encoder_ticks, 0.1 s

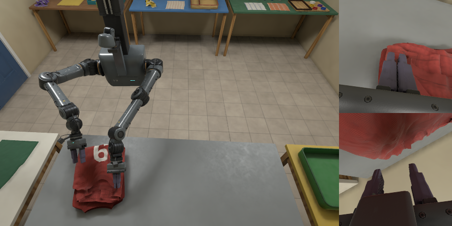R joints 113 32 -115 85 -43 -15 -22, 742 -169 951, 76 12 -64, 12 94 33, 45. L joints 93 -10 -121 21 -40 -6 -45, 858 54 884, 81 4 -59, 5 -100 0, 6. Torso joints 235. Base. Camera 1224 348 1937, -65 0 -76, 0 100 0
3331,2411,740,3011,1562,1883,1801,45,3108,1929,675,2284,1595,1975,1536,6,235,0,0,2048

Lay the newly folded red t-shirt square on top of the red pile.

3320,2385,714,2941,1604,1918,1691,50,3108,1929,675,2283,1596,1976,1535,3,235,0,0,2048
